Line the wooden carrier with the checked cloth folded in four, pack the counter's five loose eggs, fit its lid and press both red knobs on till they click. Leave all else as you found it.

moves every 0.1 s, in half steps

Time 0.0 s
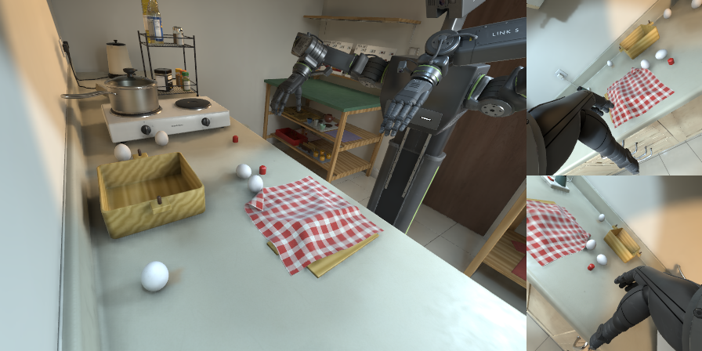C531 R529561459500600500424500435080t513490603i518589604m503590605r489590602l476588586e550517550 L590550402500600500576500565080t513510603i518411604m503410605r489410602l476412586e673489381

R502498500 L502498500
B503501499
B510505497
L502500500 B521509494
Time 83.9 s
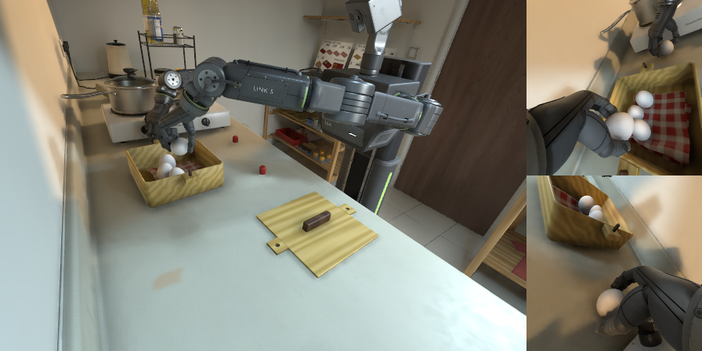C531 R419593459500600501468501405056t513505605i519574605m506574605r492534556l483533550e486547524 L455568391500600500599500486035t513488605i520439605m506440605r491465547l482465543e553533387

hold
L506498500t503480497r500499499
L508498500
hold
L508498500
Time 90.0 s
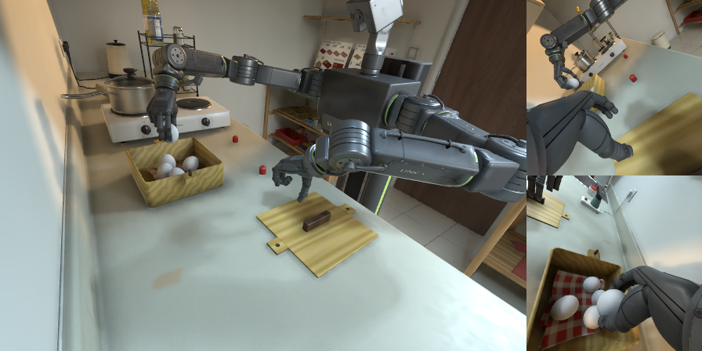C531 R444568411500600500498500400037t513513605i520562605m505563606r492535547l482535543e489537491 L527582369490599511565515426054t513494605i520428606m505428605r491466555l482467550e618548347

L601518436504516502500
L579514451502514502500
L557510465
L532506482500506500500
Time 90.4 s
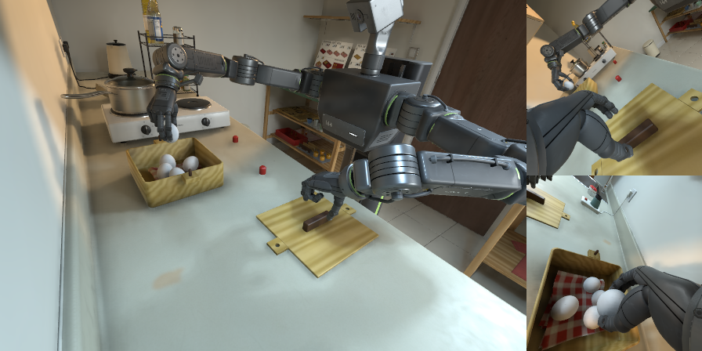C531 R444568411500600500498500400037t513513605i520562605m505563606r492535547l482535543e489537491 L541584359489598514559518421054t513494605i520428606m505428605r491466555l482467550e629550348

L516504492
hold
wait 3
L500498504
R500498504 L498498504
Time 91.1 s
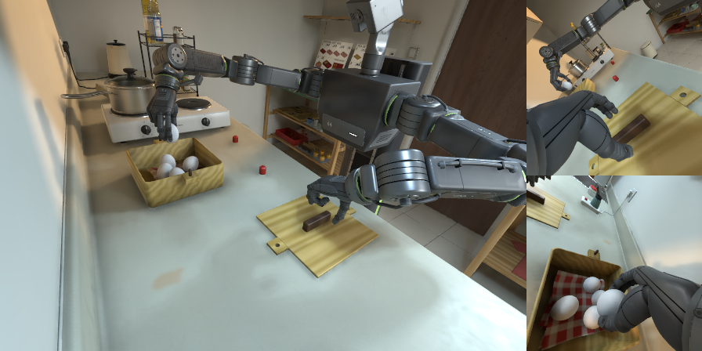C531 R444568411500600500498500400037t513513605i520562605m505563606r492535547l482535543e489537491 L543585358490598514558517420054t513494605i520428606m505428605r491466555l482467550e630550348

R500498506 L496498506
R500498508 L496498506
hold
hold
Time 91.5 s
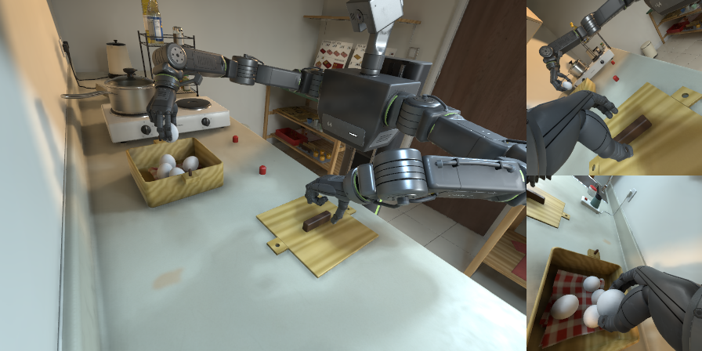C531 R444568412500600500498500400037t513513605i520562605m505563606r492535547l482535543e489537491 L542585358490598514558517420054t513494605i520428606m505428605r491466555l482467550e630550348

hold
hold
R516502498 L500510504t500496500i500504500m500505500
R532506492e498496514 L498522508t500491500i500510500m500511500
R556512483e494494522 L496534510t500490500i500511500m500512500
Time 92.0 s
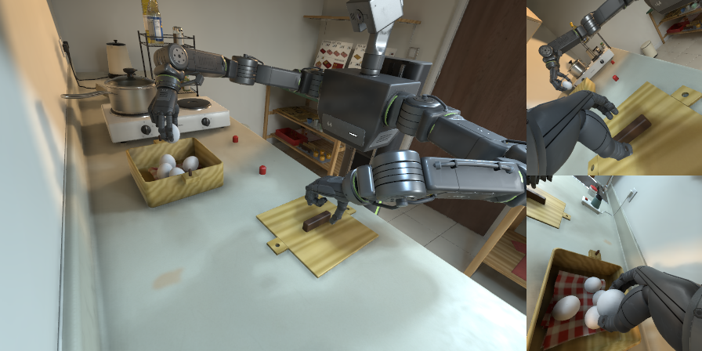C531 R446569411500600500498500400037t513513605i520562605m505563606r492535547l482535543e489537493 L542586359490598514558517420046t513491605i520431606m505432605r491466555l482467550e630551348

R576518477500498500500 L496538510t500490500i500507500m500505500
R586530473 L498536508t500497500i500505500m500504500
R586542473 L498530506t500496500
R566562479500500500500 L500520506t500498499i500503499
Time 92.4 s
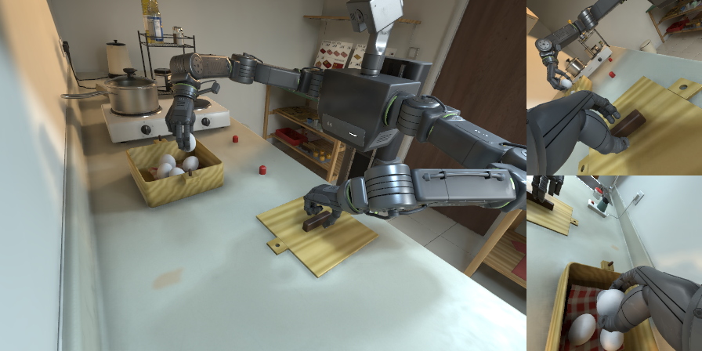C531 R458573406499600501498501400037t513513605i520562605m505563606r492535547l482535543e488536497 L541592360490598514558517420031t513483605i520440606m505440605r491466555l482467550e629552348

R544576487 L500508504500500500500t500491498i500505499m500505499r500500499l500500499
R520580496 Lt500499500i501500500m500501500r500501500l501500500
R508570502i498489497r499501500e496530496 Li500499500
R502554504 Lm500498500r500500501
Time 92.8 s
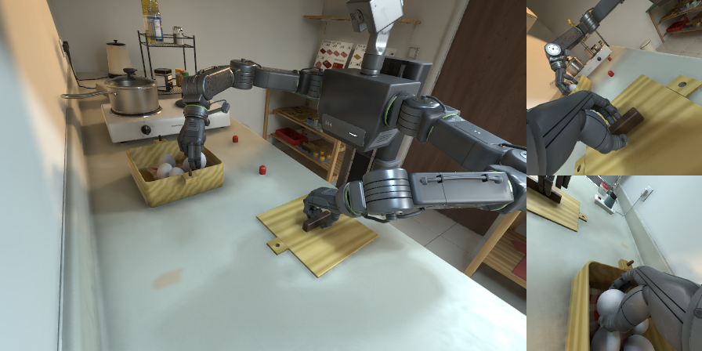C531 R464586404499600501498501400037t513512605i520562605m505563606r492535547l482535543e487542498 L541594360490598514558517420025t513479604i520442605m505442605r492466555l482467550e629553348

R502538504
R502522504
hold
hold
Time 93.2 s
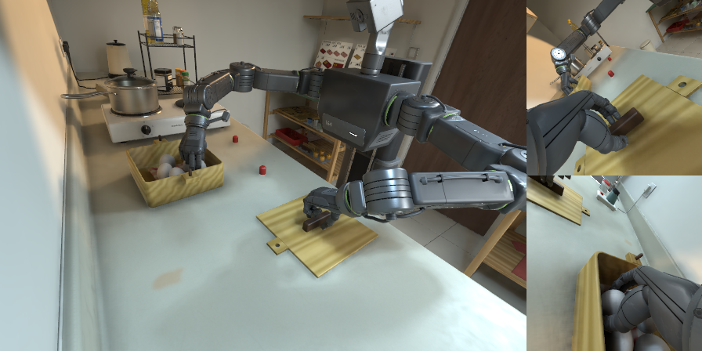C531 R464591404499600501498501400037t513512605i519562605m505563605r491536547l482535543e487543498 L541594360490598514558517420027t513481605i520441605m505441605r492466556l483467550e629552348

hold
R502500502t501515498i499493499m501492498 L500500504t500496499i500502500m500502500
R502502502t500505500i500497500m500497500 L500502504t500494499i500504500m500504500
Rt500499500i500501500m500501500 Lt500494500m500504500
R500498502t500499500i500501500 Li500504500m500504500
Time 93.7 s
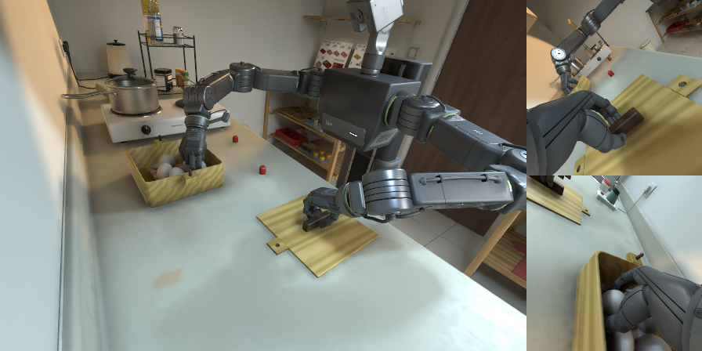C531 R464592404499600501498501400040t513511605i519563605m505563606r491536547l482535543e487544498 L541594360490598514558517420019t513476604i520444605m505444605r492466556l483467550e629553348

R500484504t500499500i500502500m500502500 Lt500497500i500504500m500504500
R500464504t500498500i500502500m500503500 Lt500496500i500504500m500504500
R502434508t500495500i500506500m500507500r500499501l500500501 Lt500496500i500504500m500505500
R506412516500502500500t500494500i500508500m500508500r500499504l500500502 Lt500497499i500501499m500501499
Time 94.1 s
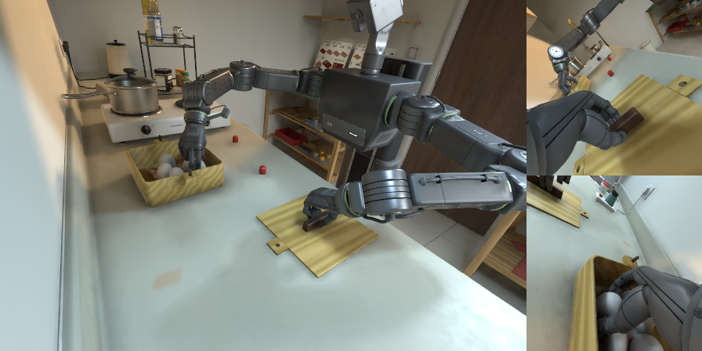C531 R464587405500600501498501400046t513508605i519566605m505567606r491536547l482535543e487542498 L541594360490598514558517420014t513474605i520448605m505448605r492466556l483467550e629553348

R513406540t500497500i500507500r500499503l500499503e501450536 Lt501488496i499505498m500505497r500500498l500500498
R519414566500504500500r501498503l500499503 L502496502t502480492i498508497m499508496
R525446598r500499504 L500480502500498500500t502479492i498510497m499509496r500500497
R532478618500504498500l501498503 L498460504500494500500m499510496l501500498e498484498
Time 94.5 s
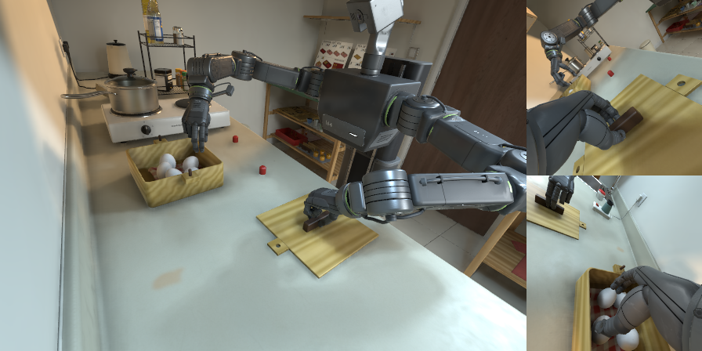C531 R466573413499600500496500400055t513505605i519572605m505573606r492534552l481534546e486534508 L541594360490598514558518420011t513472604i519448605m505448605r492466554l482467548e629553348

R534508630500504498500r500500504l501499503 L484438510500484500500i499511496r500500498
R534522632r500500502 L466426519500476500500r500500498l501500498
R536530631500504498500e522514630 L440432529500464500500r500500498l500500498
R536534629l500500501 L421444539500458500500
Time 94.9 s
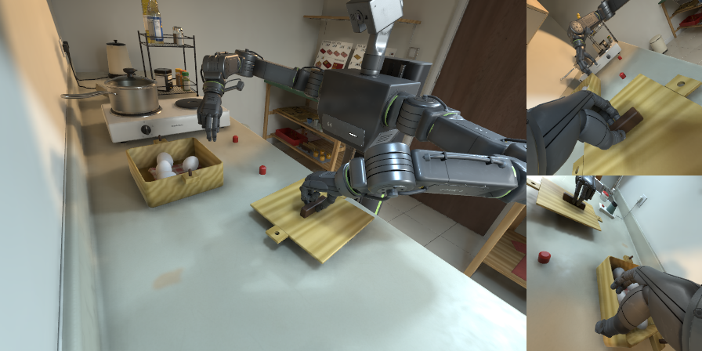C531 R472575434499600500494500400055t513505605i519573605m505573606r492534555l482533549e488536530 L536583362489598513567517428011t513472604i520448605m505449605r492466551l483467546e628549348

R536534629 L407456545500452500500t502480492i499510497r500500498l500500498
R536534629502502498500 L401460547500452502500
R536534629 L399462550500450502500
R538534627502504498500 L399464550500450502500r500499498l500499499e420462505
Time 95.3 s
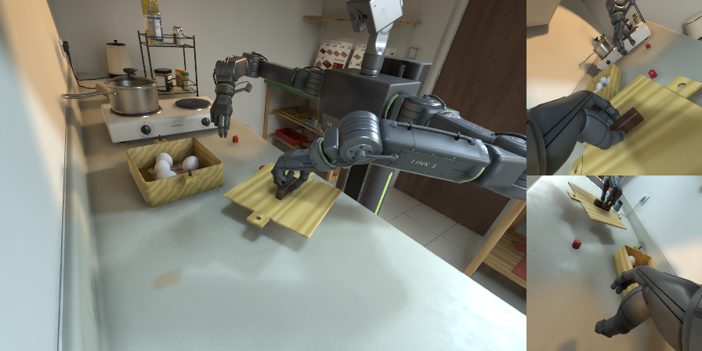C531 R477581455499600500492500400055t513505605i519573605m505573606r492534555l482533550e495540551 L520576369486599510584517449011t513472604i520449605m505449605r492467549l482467544e618546347

R536532619 L399464550500450502500e414458509
R532528608 L399462548500450502500e408454515
R523522584500502498500 L397462548498450502500e404456521
R517516560 L397464548498450502500e396452532
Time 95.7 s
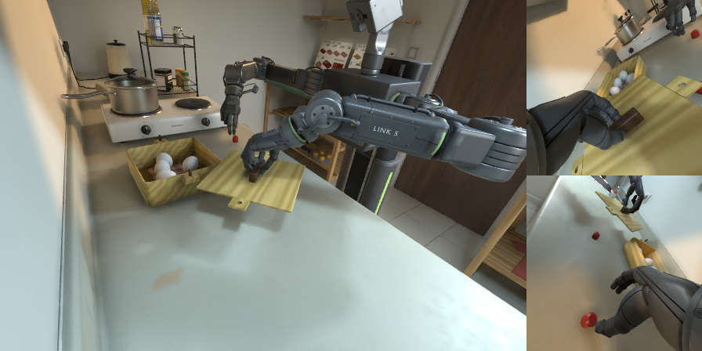C531 R482585474500600500491500400055t513505605i519573605m505573606r492534555l482533550e507545567 L503571377484599505595517475011t513472604i520449605m505449605r492466548l482466544e603538349

R511508534 L397464548498450502500
R506504516 L399464548500450502500
L399464546500450502500
L399462546498450502500
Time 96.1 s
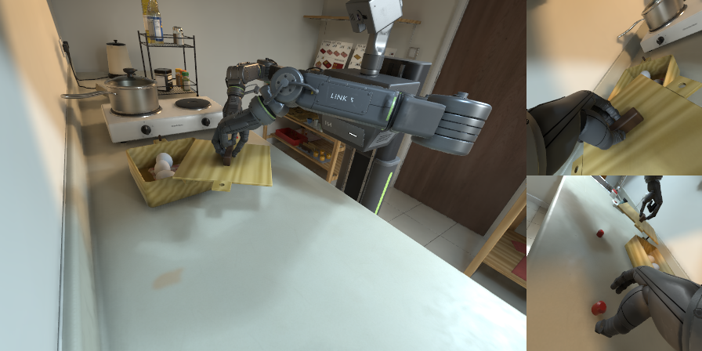C531 R483587478500600500490500400055t513505605i519573605m505573606r492534555l482533550e511547570 L485565384484599501599516503011t513472604i520449605m505449605r492466548l482466544e586531357

L399462546498450502500
L401466547498450502500
L409476543498450502500e397474602
L421492537498450502500e407484601
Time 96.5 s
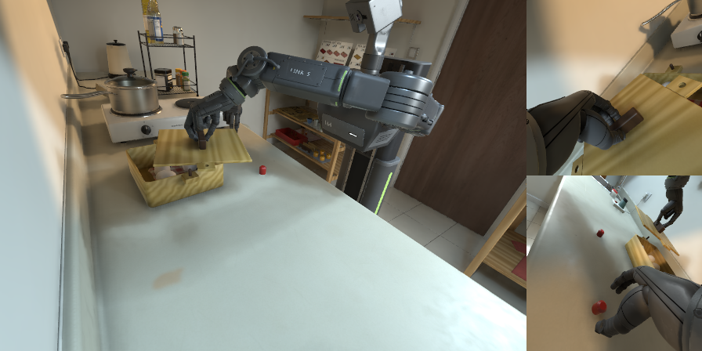C531 R483587478501600500490500400055t513505605i519573605m505573606r492534555l482533550e511547570 L468560392484599496594516530011t513472604i520449605m505449605r492466548l482466544e567526371

L440514529498452502500e425498589
L458534519498458502500e441512571
L478542510498466502500
L492540504500476502500
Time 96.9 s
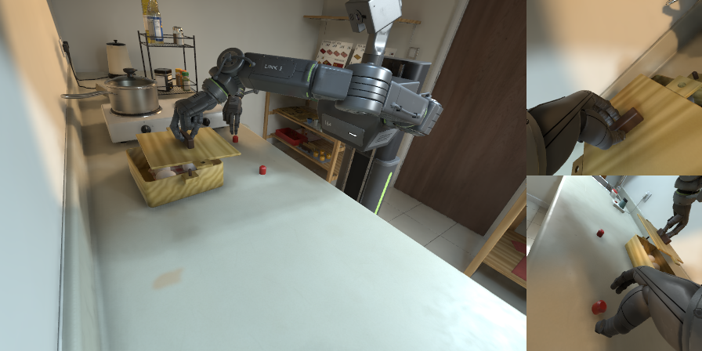C531 R483587478501600500490500400055t513505605i519573605m505573606r492534555l482533550e511546570 L459564396486599491583517553011t513472604i520449605m505449605r492466548l482466544e557526384

L500526500500486502500
hold
hold
hold
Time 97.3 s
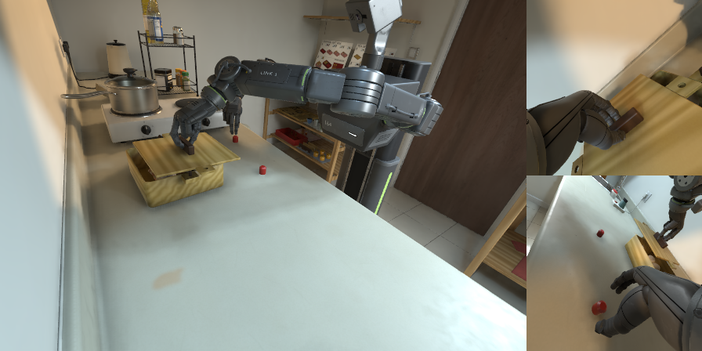C531 R483587478501600500490500400055t513505605i519573605m505573606r492534555l482533550e511546570 L459567396485598490580518558011t513472604i520449605m505449605r492466548l482466544e555528385

hold
hold
L504498500
R504498498 L506498498
R504498496 L508498496
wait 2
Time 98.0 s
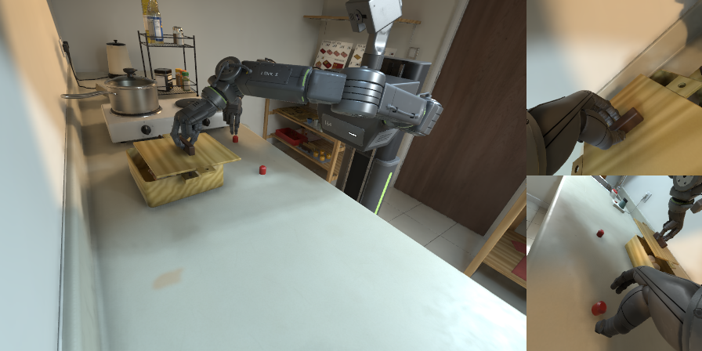C531 R483587478501600500490500400055t513505605i519573605m505573606r492534555l482533550e510546570 L459567395485598490580518558011t513472604i520449605m505449605r492466548l482466544e556528385

hold
hold
R502508500500500502500t500502500i501497500m500496500 L488500510502500498500
R502520498t500508500i500491500m500491500 L472500520
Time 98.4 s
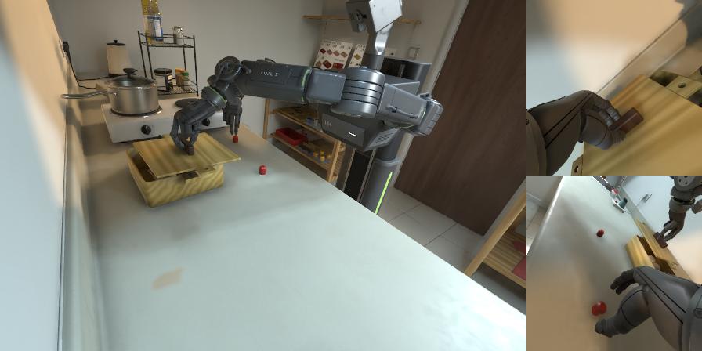C531 R483588477500600500490500400053t513506605i520571605m505571606r492534555l482533550e510546570 L458567396486599491580517558011t513472604i520449605m505449605r492466548l482466544e555528385

R502532498t500511500i500489500m500489500 L455502535504500498500
R500536500t500510500i500495500m500494499 L447502541504502498500
R502534500t500503499i500496500m500496499 L453508537506502498500e459538577
R502528500t500503500 L464510529
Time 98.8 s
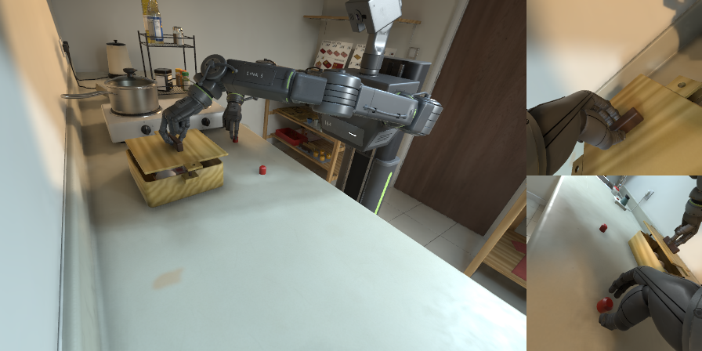C531 R483594478500600500490500400034t513515604i520563605m505562605r492534555l482533550e510547570 L449569402488599494581514557011t513472604i520449605m505449605r492466548l482466544e548532397

Rt500503499i500497499m500497499 L482508514
R504506498t500501500i500499500m500499500
Rt500505499i500497500m500498500
Rt501512498i500494499m500494499r500500498l500500498 L504498500
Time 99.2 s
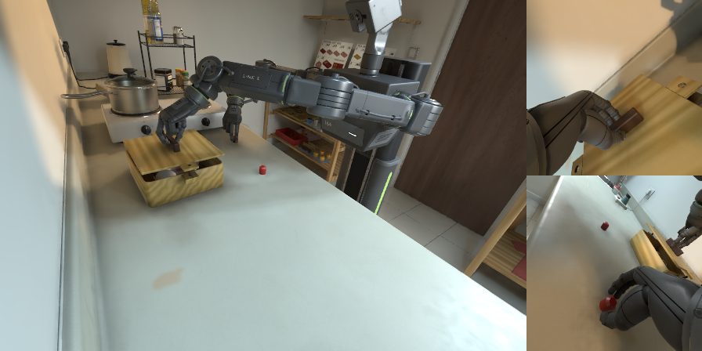C531 R483595477500600500490500400028t513519604i520560605m505560605r492534555l482533550e510548570 L447570403488599494581513558011t513472604i520449605m505449605r492466548l482466544e546534401

Rt499500500i500501500m500501500r500500501l501500500
Rt499496501r500500501
Rt499500501i500498501m500497501l500500501
R502500500t500503501i500496501m500496501
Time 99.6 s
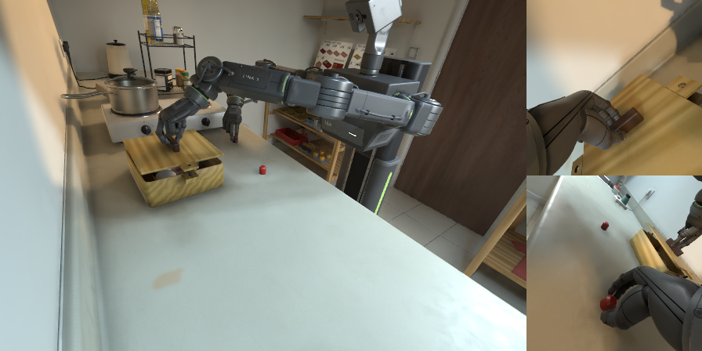C531 R483595477500600500490500400025t512521604i520558605m505558605r492534556l482533550e510548570 L447570403488599494581513557011t513472604i520449605m505449605r492466548l482466544e546535401

R502502500t500505500i500495500 Li498511496m500508497r500499499l500499499
Rt500505500i500494500m500495500
Rt500505500i500494500m500494500
Rt500499500i500498500
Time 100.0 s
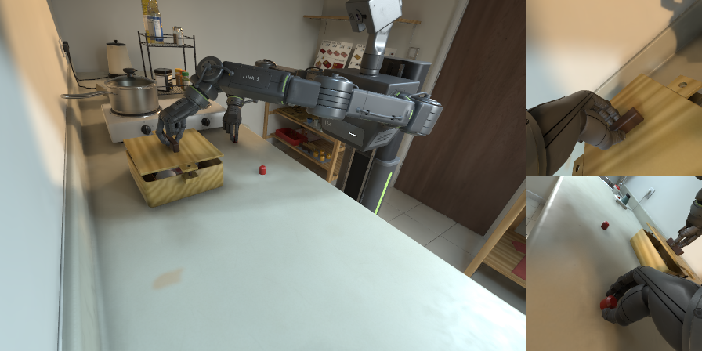C531 R483596477500600500490500400017t512524605i520553606m505554606r492534556l482533550e510548570 L447570403488599494581513557011t513472604i520449605m505448605r492465547l482465543e546535401

Rt501505499i500498499m500498499r500500499
Rt501513496i499495498m500496497r500500498l501500498
Rt502520493i499492497m499494496r500500497
Rt502519493m499493496
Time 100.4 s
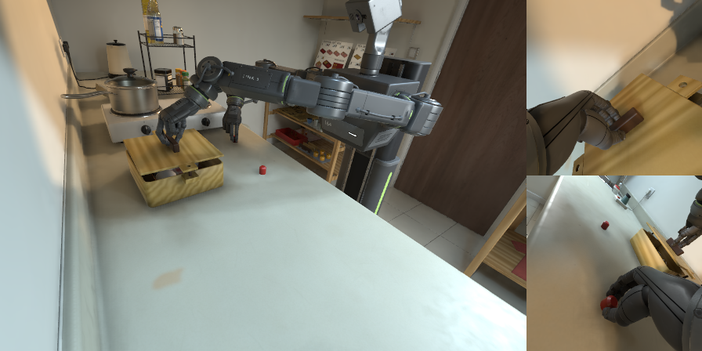C531 R483596477500600500490500400015t513526604i520553605m505554605r492534554l482533548e510548570 L447570403488599494581513557011t513472604i520449605m505448605r492465547l482465543e546535401

R504490500t502518494i498491497m499491497r500500498l501500498
R504476500i498490497r500500498
R496456494m500491497r500500498l500500498
R482440484500504500500r500500498l500500498
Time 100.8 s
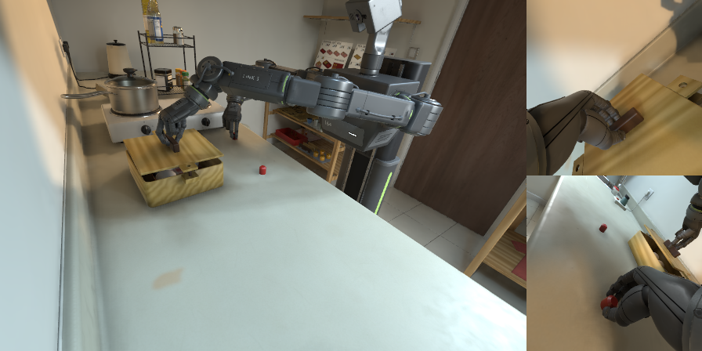C531 R482592477500600500490500400014t513526604i520553605m505553605r492533551l483533546e510547570 L447570403488599494581513557011t513472604i520449605m505448605r492465547l482465543e546535401

R460430471500510500500
R439426459500514500500r500500498l500500498
R425426451500518500500
R421426447500518502500e449464433
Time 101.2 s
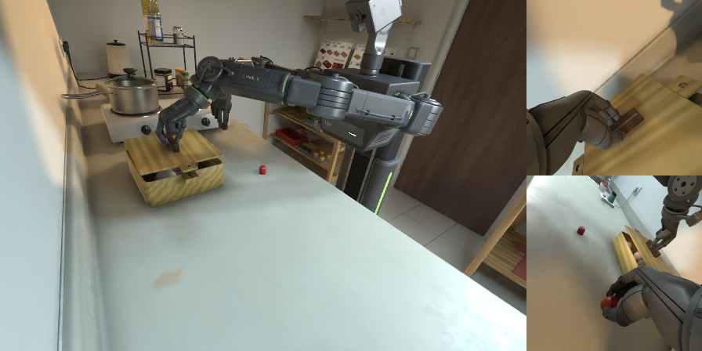C531 R472580471501600500482500402014t513526604i520553605m505553605r492533549l482533544e504544563 L447570403488599494581513558011t513472604i520449605m505448605r492465547l482465543e546535401

R425430449500518502500t501517494r500501498l500501499e455462435
R431434453500516502500e461462437
R445446461500514502500
R460460471500512502500
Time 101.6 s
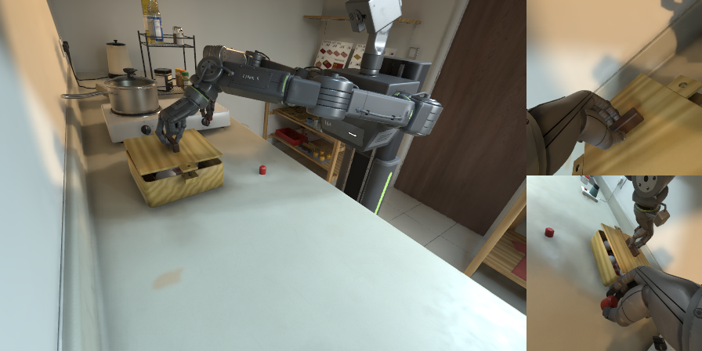C531 R460569463500600500474500404014t512526604i520553605m505553605r492534548l482534543e497538553 L447570403488599494581513558011t513472604i520449605m505448605r492465547l482465543e546534401

R474474482
R488486492
hold
hold
hold
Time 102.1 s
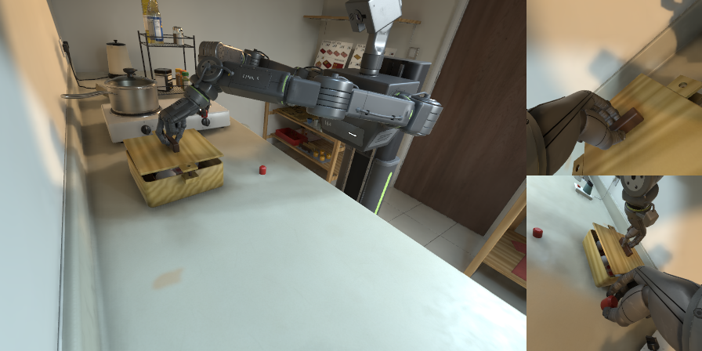C531 R458567461500600500471500404014t512526604i520553605m505553605r492534548l482534543e495536550 L447570403488599494581513557011t513472604i520449605m505448605r492465547l482465543e546534401

L506500500500498500500
L506504500500496500500
L506508500
L506510500
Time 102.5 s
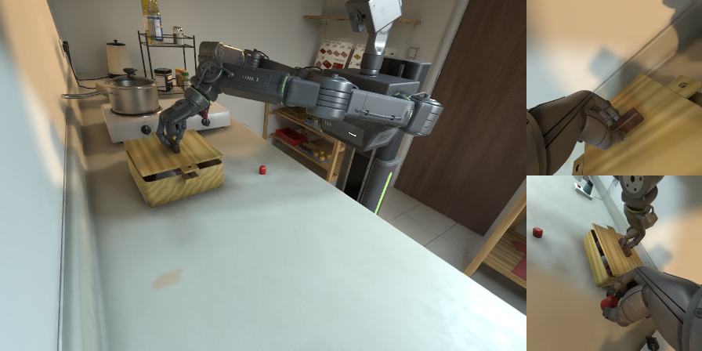C531 R458567461500600500471500404014t512526604i520553605m505553605r492534548l482534543e495536550 L447571404488599494580513559011t513472604i520449605m505448605r492465547l482465543e546535402

L504512500
L504512498
L504512498
L506510500
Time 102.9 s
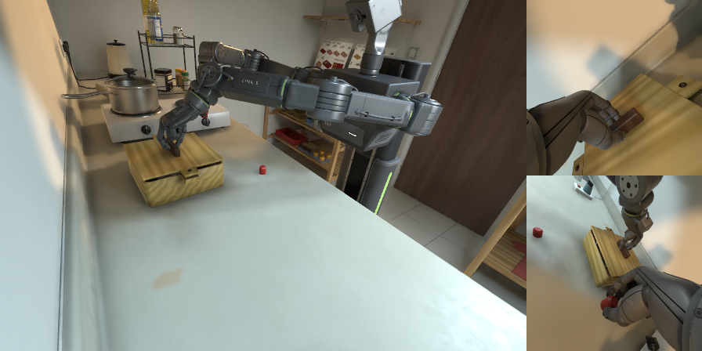C531 R458567461500600500471500404014t512526604i520553605m505553605r492534548l482534543e495536550 L447573403488599494580513559011t513472604i520449605m505448605r492465547l482465543e546536401

L506510500
L506512500
L504510500
hold
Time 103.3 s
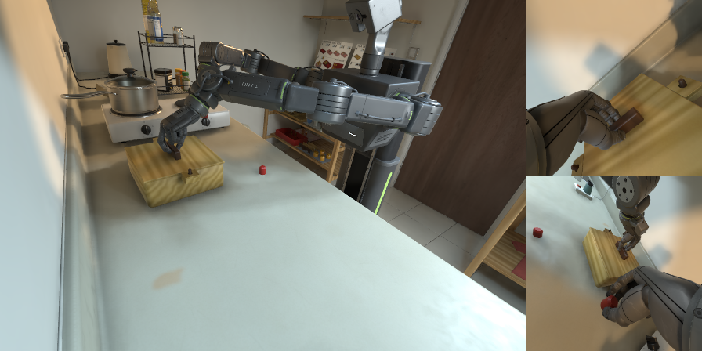C531 R458567461500600500471500404014t512526604i520553605m505553605r492534548l482534543e495536550 L447575403488599494580513559011t513472604i520449605m505448605r492465547l482465543e546537401

hold
hold
R492498486 Lt501489496i499506498m500504498
R480498472 L504498500t500501500i500501500m500501500
R463498451 Li500499500m500499500
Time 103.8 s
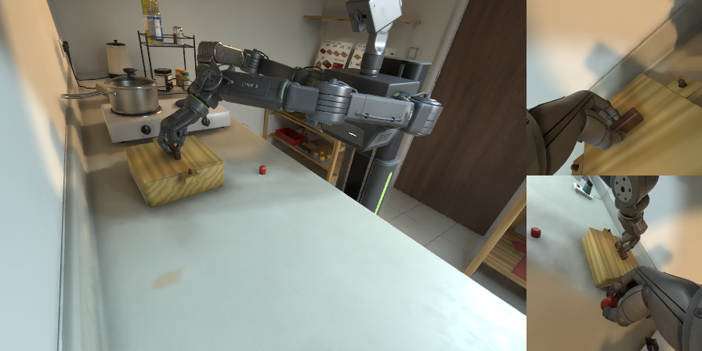C531 R456567460500600500471500404014t512526604i520553605m505553605r492534548l482534543e494536548 L447575404488599494580513559012t513473604i520448605m506448605r492465547l482465543e546537401

R449500435 L504494498t500501500i500498500m500498500
R437500419 L504480498t500501500i500498500m500498500
R429500409e466492384 L508464500t500502500i500497500m500497500
R425500401e472492370 L524446504500504498500t500509500i500492500m500492500r500501503l500500502
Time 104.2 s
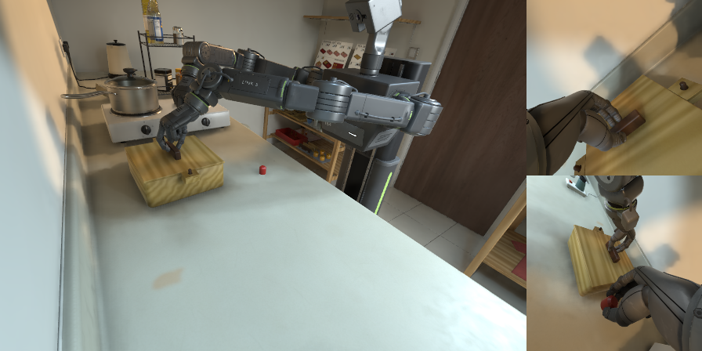C531 R446567448501600500471501404014t512526604i520553605m505553605r492534548l482534543e489535533 L447573403488599494580513559017t513475604i520446605m506445605r492465547l482465543e546536401

R425500401e480496360 L546440509502506496500t500512500i500490500m500490500l500501503
R431498409r500501499l500501499e488502360 L576458517502510496500t500509500r500501506l500502505e541456427
R439498419e498506364 L604488524502512494500e555452413
R453498439 L622516530502514494500l500500503e565446411
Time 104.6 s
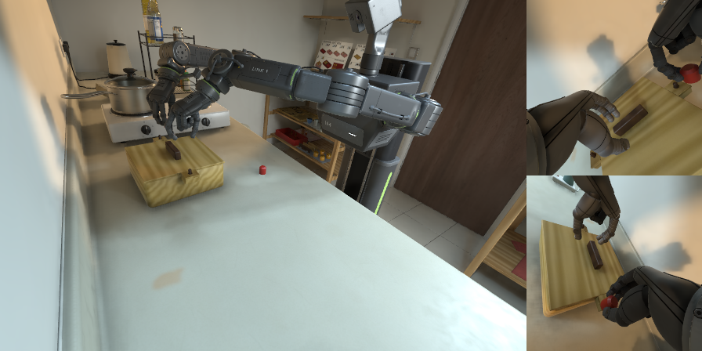C531 R433568432501600501472501404014t512526604i520553605m505553605r492535547l482535543e486534511 L457566406489599495583512555037t513486604i520436605m506436605r492466553l482467547e552529391

R469500456 L630530532504514492500r500500503l501500503e565450423
R484500476r499501500 L630534532504514490500l500500501e563456435
R494498490498502502500 L630532532504512490500l500500501e561454449
L628532532504512490500e557460457
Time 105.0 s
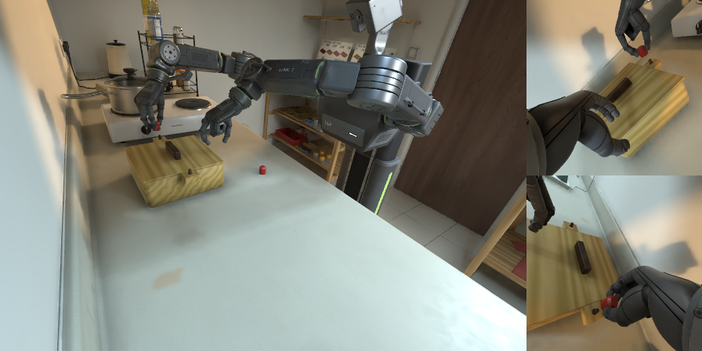C531 R429568427500600500471500404014t512526604i520553605m505553605r491536547l482535542e487535500 L478571411492600497587509548038t513486604i520436605m506436605r492466555l482467549e563520379

L628532532504514490500e558452469
R504498500 L628534530504514490500e554460473
L624536528502514490500e548472473
L608544526502512492500e534496473
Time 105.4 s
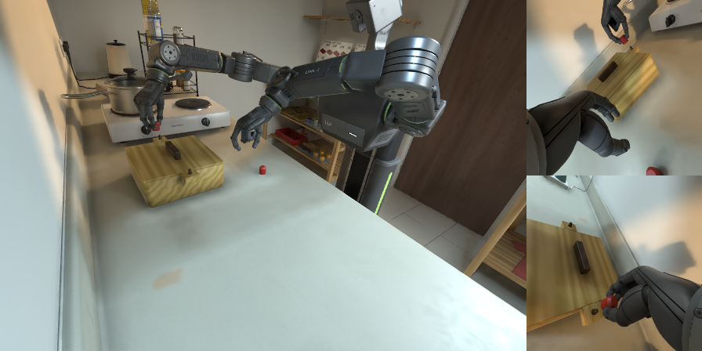C531 R429568427500600500471500404014t512526604i520553605m505553605r491536547l482535542e487535500 L499576417496600499591504542038t513486604i520436605m506436605r492466555l482467550e573513373

L586554521502512492500e518512476
L556554513502510494500e504520484
L530548508502506494500
L512530504
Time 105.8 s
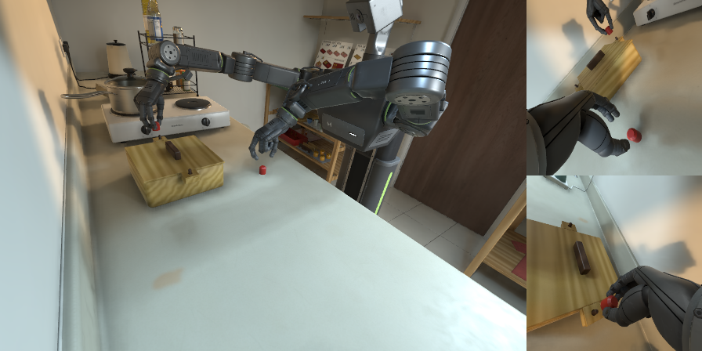C531 R429568426500600500471500404014t512526604i520553605m505553605r491536547l482535542e487535500 L510585419499600499593501536038t513486604i520436605m506436605r492466556l482467550e575515370

hold
hold
L504500500
hold
hold
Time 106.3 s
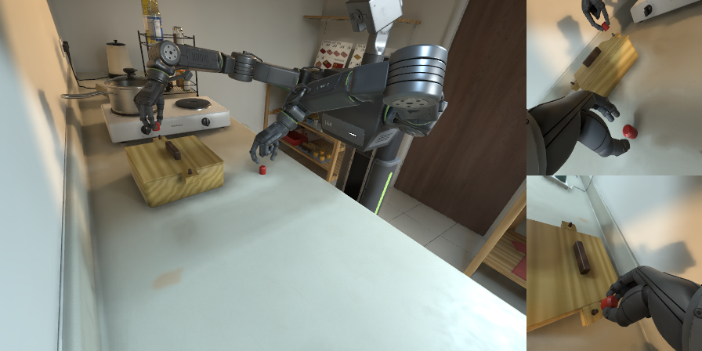C531 R429568426500600500471500404014t512526604i520553605m505553605r491536547l482535542e487535500 L510587420500600500593500536038t513486604i520436605m506436605r492466556l482467550e574516370

R508508506 L500510498t500498500i500501500
R512516512 L498520498502502502500t500492499i499504499m500503499r500500499
R512524512 L498532498t500498500i500502500m500502500r499500500
R510524508 L500536500t500495500i500502500m500503500
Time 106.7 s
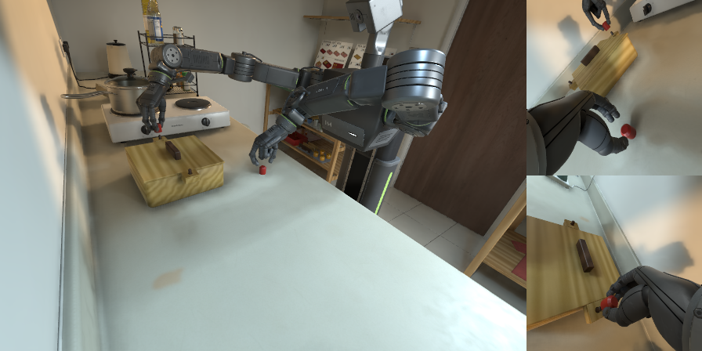C531 R430570428500600500471500404014t512526604i520553605m505553605r491536547l482535542e487536503 L510590419500600500594500535031t513481604i520439605m506437605r492466555l482467550e573518370

R506522504 L502534500t501488498i500506500m499506499r500500498l501500498
R506518500 L502528500t500498500i500501500m500501500r501500500l501501500
R504510500 L502516500t500504500r500500501
L502508500l500500501
